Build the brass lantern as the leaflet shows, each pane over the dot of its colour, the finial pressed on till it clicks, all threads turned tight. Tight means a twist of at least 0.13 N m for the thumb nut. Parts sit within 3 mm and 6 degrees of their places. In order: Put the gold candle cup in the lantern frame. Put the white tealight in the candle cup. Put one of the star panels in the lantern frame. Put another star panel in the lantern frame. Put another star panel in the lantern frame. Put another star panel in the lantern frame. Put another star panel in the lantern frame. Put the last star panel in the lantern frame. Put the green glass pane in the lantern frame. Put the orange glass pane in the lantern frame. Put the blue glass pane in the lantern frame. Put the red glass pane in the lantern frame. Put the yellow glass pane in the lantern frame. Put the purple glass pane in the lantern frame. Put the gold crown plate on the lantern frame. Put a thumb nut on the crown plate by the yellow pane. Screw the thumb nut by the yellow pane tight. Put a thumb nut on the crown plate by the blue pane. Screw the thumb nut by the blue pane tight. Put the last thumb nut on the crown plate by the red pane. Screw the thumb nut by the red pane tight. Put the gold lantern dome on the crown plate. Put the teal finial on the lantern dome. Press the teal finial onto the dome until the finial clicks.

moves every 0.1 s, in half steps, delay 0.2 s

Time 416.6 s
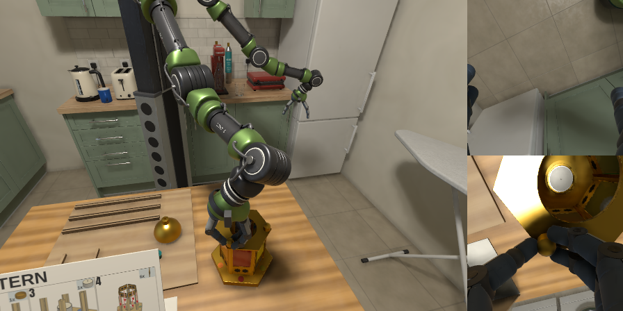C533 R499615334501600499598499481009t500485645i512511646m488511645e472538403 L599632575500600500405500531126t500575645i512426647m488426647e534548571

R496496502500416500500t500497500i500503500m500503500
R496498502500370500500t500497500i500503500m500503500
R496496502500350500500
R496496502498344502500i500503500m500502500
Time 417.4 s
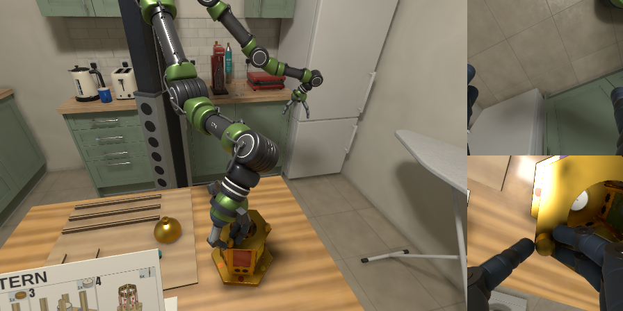C533 R499615334501600501568499573019t500481645i512517646m488517646e465554418 L599632576500600500405500531126t500575645i512426647m488426647e533548571

R498498498496352500500t500504500i500495500m500495500
R498496498496392498500t500499500i500496500m500495500
R498496498496444498500t500504498i500498499m500499499
R498496502498518500500t500508497i500496498m500497498
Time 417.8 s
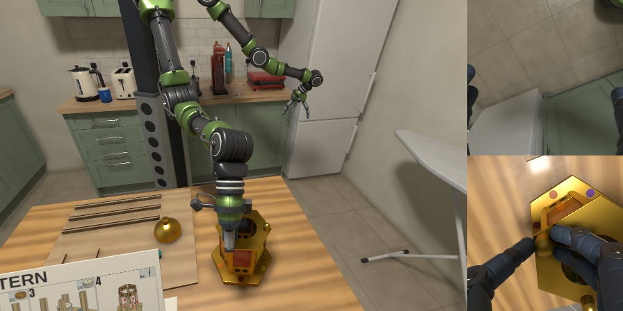C533 R499615334500600501485499599013t500483646i512513647m488513647e456562427 L599632575500600500405500531126t500575645i512426647m488426647e534548571

R496498502500578500500t500514495i500492497m500493497
R496498504500622500500t500514495i500491497m500491497
R496498504498644500500t500513495
R496496504498654502500
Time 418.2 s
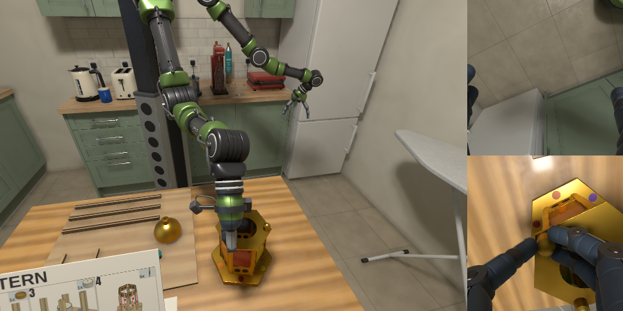C533 R499615334500600501499499600009t500485645i512510646m488512645e456562427 L599632575500600500405500531126t500575645i512426647m488426647e534548571

R496496504498658502500
R496496504498660502500i500494497
R496496506500660504500
R496496506500658504500
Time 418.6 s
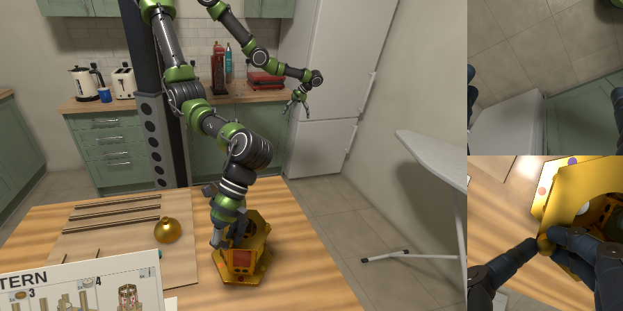C533 R499615334502600500579498561008t500486645i512510646m488511646e465554418 L599632575500600500405500531126t500575645i512426647m488426647e534548571

R496496506502654504500t500510496i500494498m500494498
R496494506502620504500t500504498i500498499m500497499
R496494506502576504500t500499500i500501500m500501500
Rt500499500i500502500m500502500
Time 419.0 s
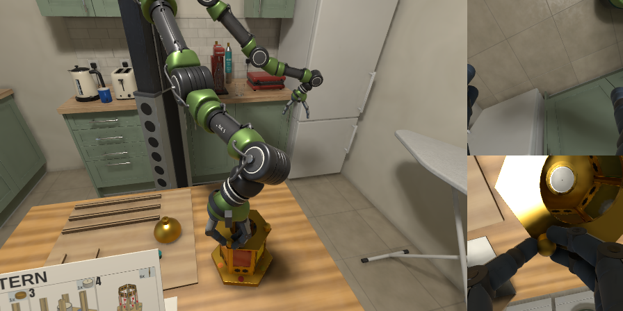C533 R499615334501600499599499484009t500485645i512510646m488511646e472539404 L599632575500600500405500531126t500575645i512426647m488426647e534548571

R496496506500514502500t500497500i500503500m500503500
Rt500496500i500504500m500504500
hold
R496496504t500499500
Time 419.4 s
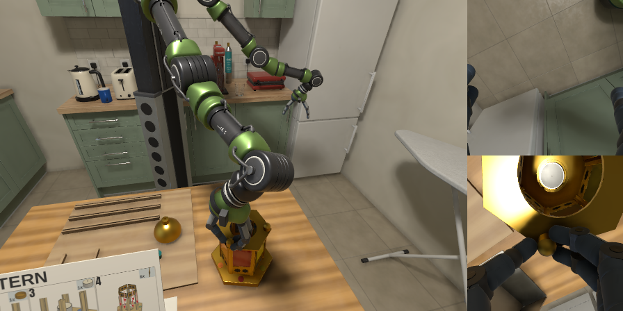C533 R499615334500600500595500469015t500482645i512513646m488515646e473535401 L599632575500600500405500531126t500575645i512426647m488426647e533548571

Ri500503500m500502500
R498496502500482500500t500500501
R498498500500438498500i500503501m500502501
R498498500500392498500
R496498502500360500500t500499500
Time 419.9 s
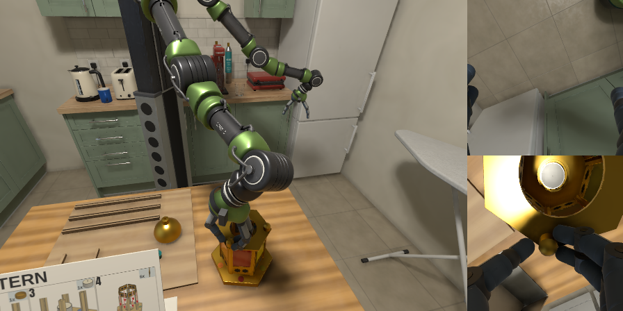C533 R499615334500600500595500470019t500481645i512517646m488517646e473535401 L599632575500600500405500531126t500575645i512426647m488426647e534548571

R494496504500348502500i500501500m500501500
R496496502498344502500
R496496502498342502500
R498496500498342500500
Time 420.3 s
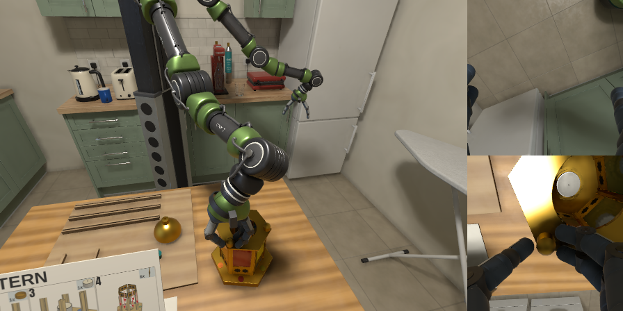C533 R499615334501600501590499543021t500480646i512518647m488518647e467552416 L599632575500600500405500531126t500575645i512426647m488426647e533548571

R498498500498342500500t500505500i500495500m500495500
R498498500498344500500
R498498498496362500500t500505500m500495500
R498496498496406498500t500500499i500495500m500495500
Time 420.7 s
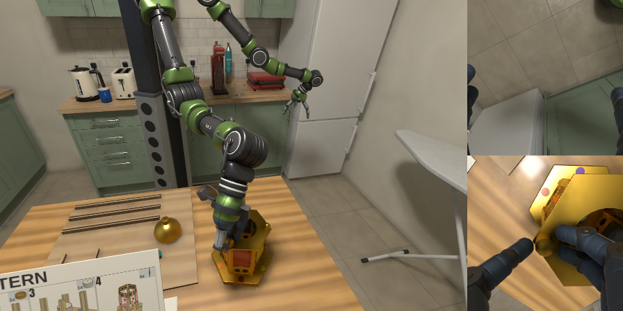C533 R499615334500600502526498597018t500482646i512517647m488517647e458561425 L599632575500600500405500531126t500575645i512426647m488426647e534548571

R498496500496466498500t500503499i500499500m500499500
R498496502498538498500t500507497i500497498m500497498
R496498502500594500500t500508497i500497498m500496498
R496498502500630500500t500506498i500498499m500497498
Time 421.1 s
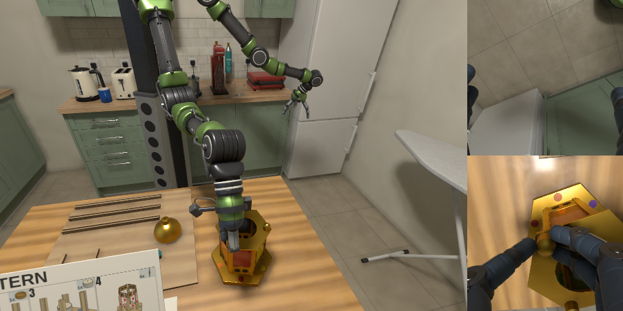C533 R499615334500600500478500598013t500484645i512513647m488514647e455563427 L599632575500600500405500531126t500575645i512426647m488426647e534548571

R496498502500648502500t500507498m500497499
R494496504498656502500t500508497i500497499m500497499
R494496504498658504500t500509497i500496499m500496499
R494496504498658504500t500510496i500495498m500495498
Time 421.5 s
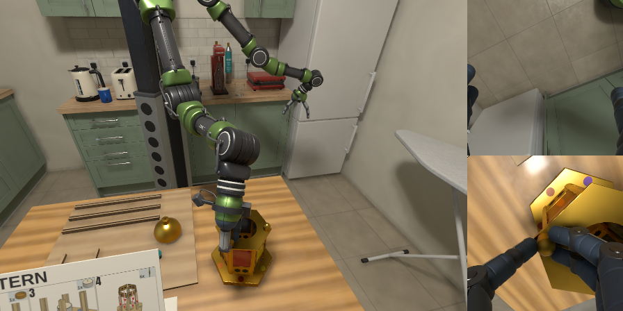C533 R499615334501600502543498590010t500485645i512512645m488512646e462558422 L599632575500600500405500531126t500575645i512426647m488426647e534548571

R496496506500658504500t500510496i500494498m500493498
R496496506500656504500t500510496i500493497m500493497
R496494506500646504500t500507497i500495498m500495498
R496494506500606504500t500502500i500499500m500499500
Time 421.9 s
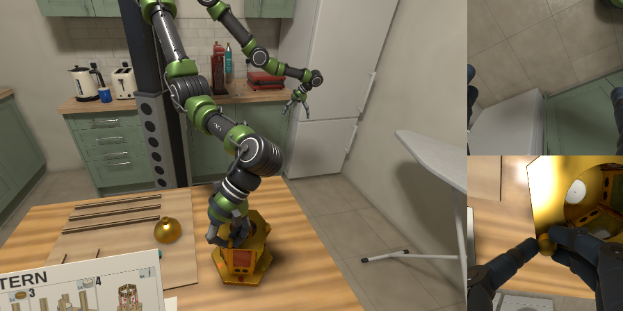C533 R499615334502600500597498526009t500486644i512511645m488512646e470545409 L599632575500600500405500531126t500575645i512426647m488426647e534548571

R496494504500552502500t500499500i500501500m500502500
R496496504500474500500t500498500i500502500m500503500
R496496502500410498500t500497500i500504500m500504500
R498496502500366500500i500503500
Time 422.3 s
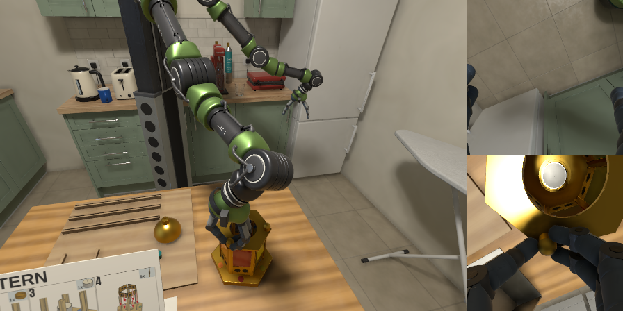C533 R499615334500600500596500473011t500485645i512512646m488513646e473537402 L599632575500600500405500531126t500575645i512426647m488426647e534548571

R496496502500348500500t500498500
R496496502498344502500
R496496502498342502500i500502500m500501500
R498496500498342502500t500499500m500502500
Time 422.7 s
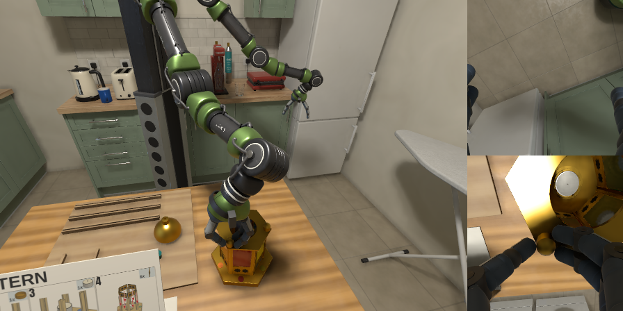C533 R499615334501600501596498529017t500482645i512515646m488516646e469548412 L599632576500600500405500531126t500575645i512426647m488426647e533548571

R498496500498342500500t500504501i500497501m500497501
R498498500498344500500i500497501
R498498498496354498500t500499500
R498498498496396498500i500496500m500495500
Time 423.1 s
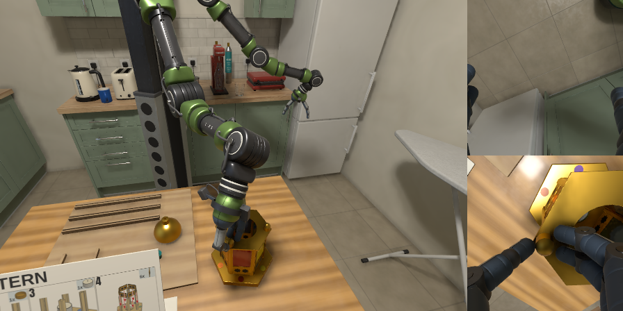C533 R499615334500600502540498592018t500482645i512517646m488517646e461559423 L599632575500600500405500531126t500575645i512426647m488426647e534548571

R498496498496450498500t500506498i500498499m500498499
R498496500498524500500t500511497i500495498m500495498
R496498502500584500500t500514495i500493497m500493496
R496498504500626500500t500510496i500494497
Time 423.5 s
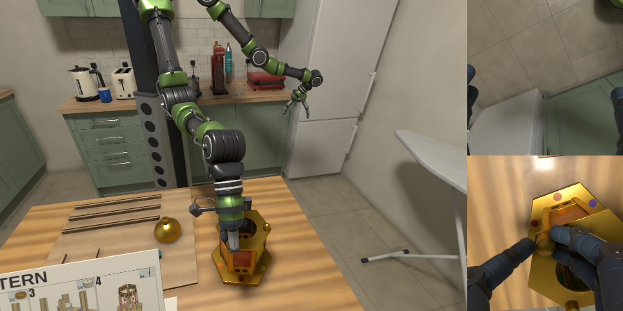C533 R499615334500600501477499597012t500484645i512512646m488513647e455562427 L599632575500600500405500531126t500575645i512426647m488426647e534548571

R496498504498646500500t500511496m500492497
R496496504498656502500t500511496i500494498
R496496504498658502500
R496496504498660504500
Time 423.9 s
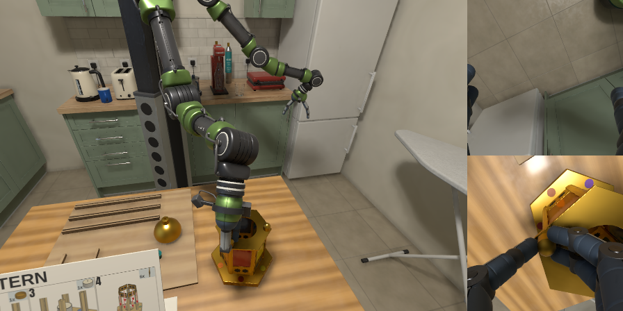C533 R499615334501600502529498596009t500486645i512511645m488512646e459560425 L599632575500600500405500531126t500575645i512426647m488426647e534548571

R496496506500658504500
R496494506500658504500
R496494506500652504500t500509496i500496498m500494497
R496494506502618504500t500503499i500498499m500498499
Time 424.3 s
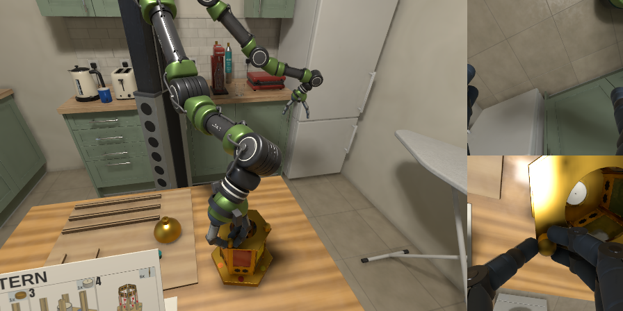C533 R499615334502600500595498531008t500486645i512511645m488512646e469547410 L599632575500600500405500531126t500575645i512426647m488426647e534548571

R496494504502572504500t500499500i500501500m500501500
R496494506502534502500t500499500i500502500m500502500
Rt500498499i500503500m500503500
Rt500498499i500503500m500504500
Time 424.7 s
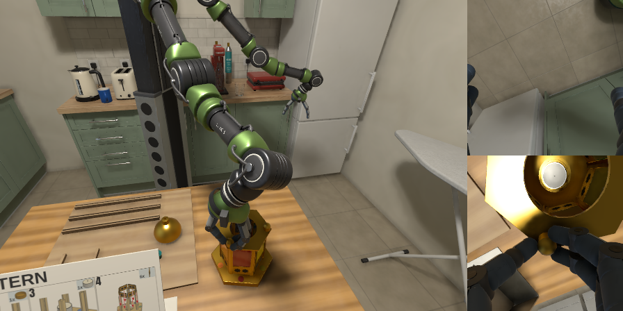C533 R499615334501600500597499474011t500484645i512512645m488512646e473536402 L599632575500600500405500531126t500575645i512426647m488426647e534548571

hold
Rt500499500
Ri500502500m500502500
R496498502500480500500t500499501i500503501
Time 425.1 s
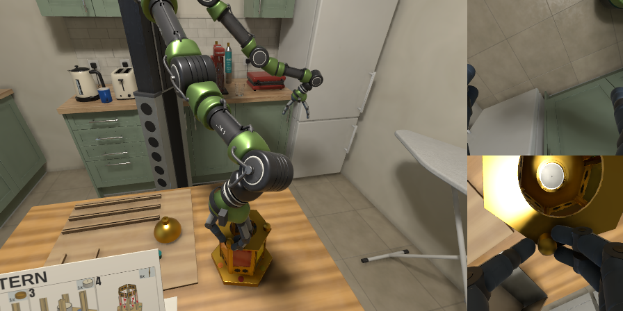C533 R499615334500600500595500469017t500481644i512515646m488516646e473535401 L599632576500600500405500531126t500575645i512426647m488426647e533548571

R498498500500440500500i500503501m500502501
R498498502500400500500
R498498502498376500500
R496498504498364500500i500501500
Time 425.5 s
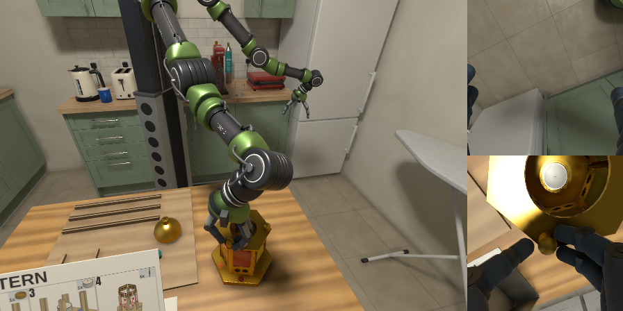C533 R499615334501600500600499492021t500480645i512518646m488518646e472540405 L599632575500600500405500531126t500575645i512426647m488426647e534548571

R496498502498362502500
R496498502498360502500t500504500i500495500m500495500
R496498500498360502500i500495500
R496496500498380502500t500505500m500495500
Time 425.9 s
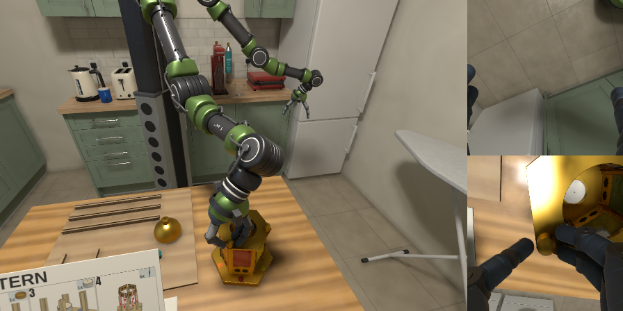C533 R499615334501600501579499562020t500481645i512518646m488518647e466553417 L599632576500600500405500531126t500575645i512426647m488426647e533548571

R496496500498422500500t500505500i500495500m500495500
R498498500498482500500t500502499i500499499m500498499
R498498502500546500500t500506497i500496498m500495497
R498498504500594500500t500510495i500493497m500491496
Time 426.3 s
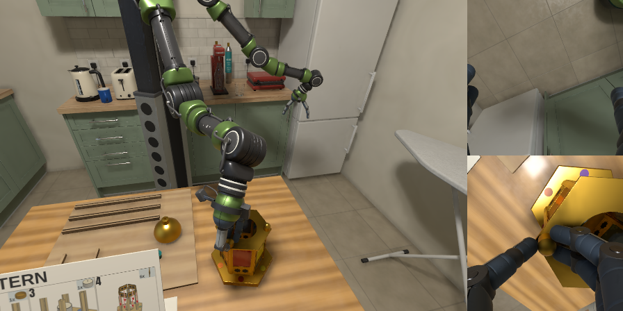C533 R499615334500600500539500592011t500485646i512512646m488514647e460559424 L599632575500600500405500531126t500575645i512426647m488426647e534548571

R496498504500622500500t500511495
R496496504498634500500t500509496i500496498
R496496504498638502500t500510496i500496498m500491496
R498496504500638502500
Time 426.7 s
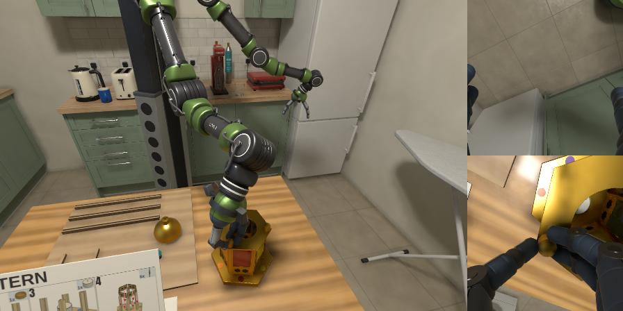C533 R499615334501600500582499558009t500486644i512510645m488513646e466553417 L599632575500600500405500531126t500575645i512426647m488426647e534548571

R498496504502638502500i500495498m500490496
R496494504502620502500t500506498i500497499m500494498
R496494504502584502500t500501500i500500501m500499500
Rt500499500i500502500m500502500
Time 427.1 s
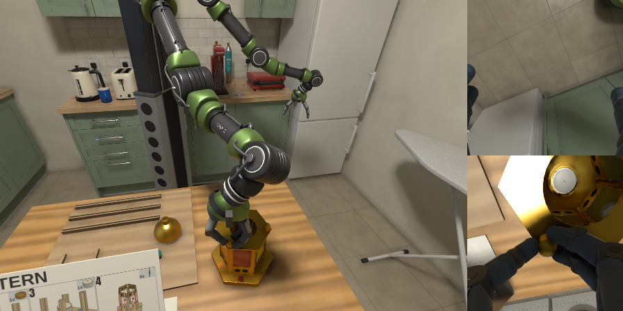C533 R499615334501600500599499488009t500486644i512510645m488513646e472540404 L599632576500600500405500531126t500575645i512426647m488426647e534548571

Rt500497500i500503500m500503500
R496496502500506500500t500497500i500504500
hold
Rt500499500i500502500m500501500
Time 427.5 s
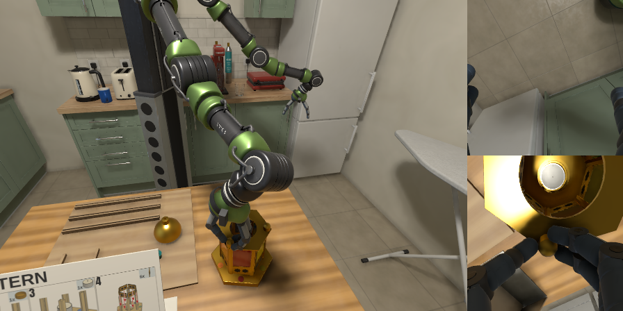C533 R499615334500600500595500469014t500483645i512513645m488516646e473535401 L599632576500600500405500531126t500575645i512426647m488426647e533548571

hold
R498498504500496500500
R498498502500470500500
R498498502500436500500
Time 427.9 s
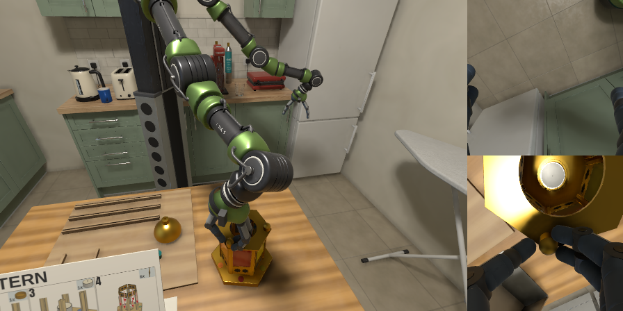C533 R499615334500600500595500469017t500482645i512515645m488517646e473534401 L599632575500600500405500531126t500575645i512426647m488426647e533548571

R496498502500408500500
R496496502500394500500
R496496502500390500500
R496496502498392500500t500501501i500500502m500498501
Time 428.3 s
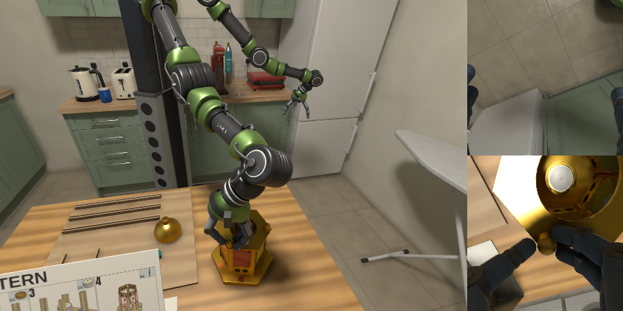C533 R499615334500600500600500501017t500482645i512515645m488517646e472540405 L599632575500600500405500531126t500575645i512426647m488426647e533548571

R498498502498418500500t500503501i500498502m500496501
Ri500497501
R498498502t500505500i500495500m500499500
R498498502500494500500t500503499i500497499m500496499
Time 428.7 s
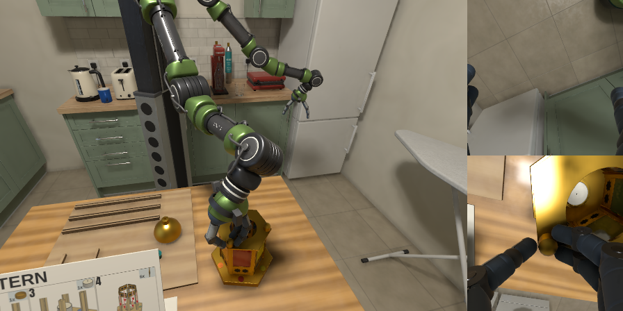C533 R499615334500600500584500555013t500484646i512514647m488515647e467552416 L599632576500600500405500531126t500575645i512426647m488426647e534548571

Rt500512495i500490496m500489496
Rt500518491i500485493m500483493
Rm500485493
Rt500517492i500487495m500485494
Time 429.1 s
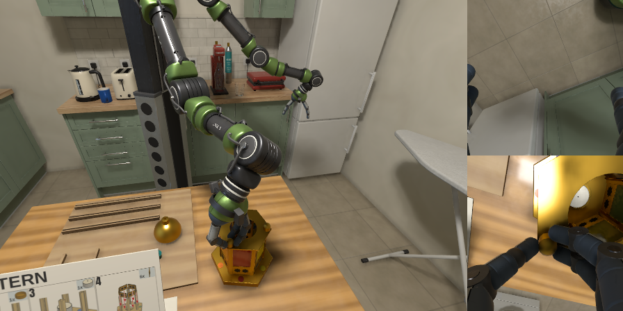C533 R499615334500600500582500557008t500487645i512510646m488513646e466553417 L599632575500600500405500531126t500575645i512426647m488426647e534548571

Rt500517492
Rt500518492i500488495m500485494
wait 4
Rt500516492
hold
hold
R500496502500528500500
R498496502500558500500
R498496504500584502500
R498496504500592502500t500519490i500487494m500483493
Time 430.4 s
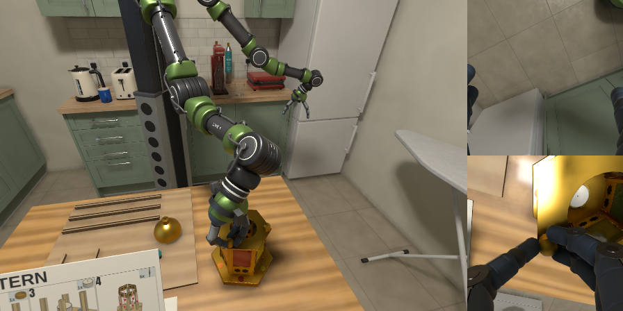C533 R499615334501600501588499547007t500487645i512510646m488513646e467551415 L599632575500600500405500531126t500575645i512426647m488426647e534548571

R498496502500596502500t500521489i500485493m500481492
R498496502500592502500t500524487i500484492m500479491
R498494502500570502500
Rt500519491i500488495m500485494
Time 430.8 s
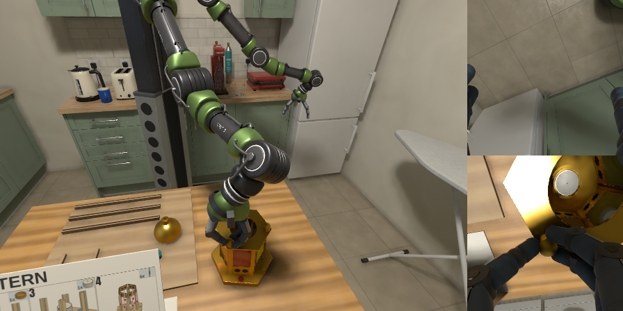C533 R499615334501600500600499506006t500487644i512509646m488512646e471544409 L599632575500600500405500531126t500575645i512426647m488426647e534548571

R498494502t500506497i500496498m500495498
R498494504t500499500i500502500m500501500
R498496506t500498500i500503500m500502500
R498496506t500497500i500505500m500503500
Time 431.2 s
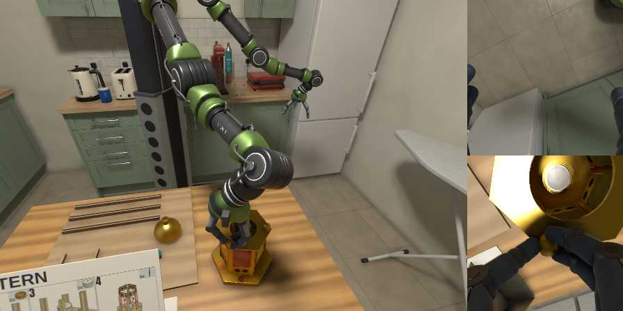C533 R499615334500600501598500482008t500486645i512509646m488513646e473538403 L599632575500600500405500531126t500575645i512426647m488426647e534548571

Rt500496500i500505501m500503500
Rt500494500i500509501m500505500
Rt500496501
hold
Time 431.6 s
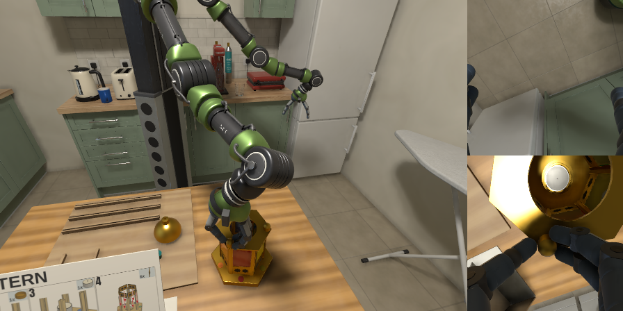C533 R499615335500600500598500482018t500481645i512515646m488517647e473538403 L599632575500600500405500531126t500575645i512426647m488426647e534548571

Rm500501500
hold
hold
hold
R496498504
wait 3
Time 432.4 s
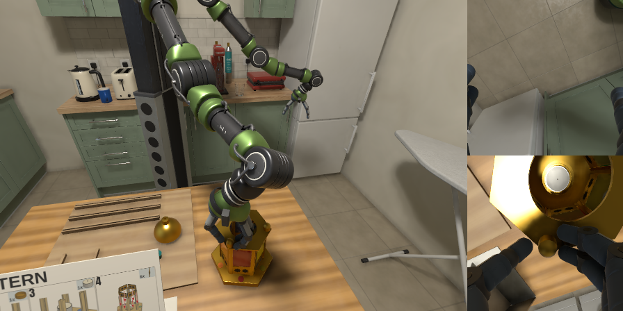C533 R499615335500600501598500482024t500479646i512520647m488520647e473538403 L599632575500600500405500531126t500575645i512426647m488426647e534548571

R496498500498472500500
R496498498498446500500
R498498498498422500500
R498498500500418500500t500505500i500496500m500496500
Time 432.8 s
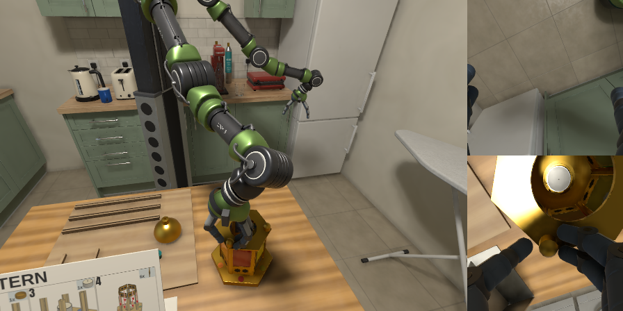C533 R499615334500600500599500488024t500479646i512520647m488520647e472539404 L599632575500600500405500531126t500575645i512426647m488426647e534548571

R498498502500438500500t500506500i500495500m500495500
Rt500506500i500495500
Rt500506500i500495500m500495500
Rt500505500i500495500m500499500
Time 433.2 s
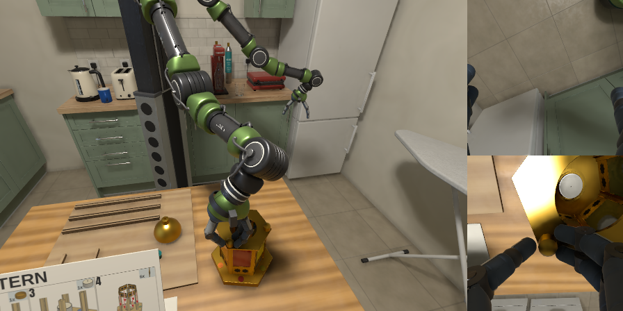C533 R499615334500600500596500529015t500484646i512516647m488516647e469548412 L599632576500600500405500531126t500575645i512426647m488426647e534548571

Rt500501500i500495500m500501500
R498498502t500507497i500497498m500495498
Rt500517492i500490495m500486495
Rt500518491i500489495m500484494
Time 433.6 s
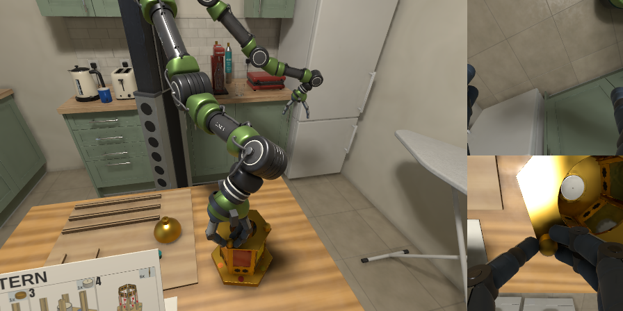C533 R498615334500600500595500530008t500488645i512510645m488515646e469548412 L599632575500600500405500531126t500575645i512426647m488426647e534548571

Ri500491497
Rt500517492i500492497
Rt500518491i500491496m500484494
Rt500519490m500483493
Rt500521489i500489495m500481492
Rt500523487i500487494m500480491
R500496502500514500500m500479491
R500496502500540500500
R500496502500564500500t500523487
R500496504500580500500
